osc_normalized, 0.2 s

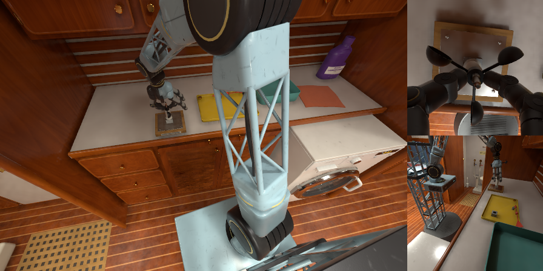R 697 156 1040, 27 -8 -96, -8 -99 6, 19, tips 0 -22 175, 30 95 176, 0 20 177, -30 95 176. Base. Camera 13 179 1593, 60 -20 -77, -32 -95 0

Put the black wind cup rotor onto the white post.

[-0.001, 0.000, 0.002, 0.000, 0.000, 0.000, 0.75, 0.000, 0.000, 0.000, 0.000, 0.000, 0.000, 0.000, 0.013, 0.001, 0.000, 0.000, 0.000, 0.000, 0.000, 0.000]
